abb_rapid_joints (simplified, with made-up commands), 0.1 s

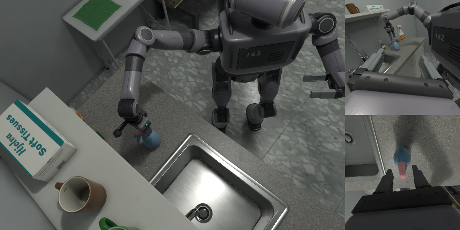R joints -20 126 6 74 -53 85 29, 409 -550 188, -1 0 -100, -62 -79 1, 52. L joints 41 21 -1 116 -66 87 -51, 358 109 288, -13 -99 -7, -89 15 -42, 94. Torso joints 380. Camera 793 -303 1126, -42 -11 -90, 6 99 -15
T_ROB_R: MoveAbsJ [-19.8,126.4,6.3,74.3,-52.6,85.2,29.1], v10, fine, tool0;
T_ROB_R: g_MoveTo 52.3;
T_ROB_L: MoveAbsJ [40.8,20.8,-0.8,115.8,-66.2,87.4,-51.2], v10, fine, tool0;
T_ROB_L: g_MoveTo 94.0;
Set_torso [380.2];

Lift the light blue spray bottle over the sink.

T_ROB_R: MoveAbsJ [-20.8,124.9,5.4,76.9,-53.8,81.7,30.2], v200, fine, tool0;
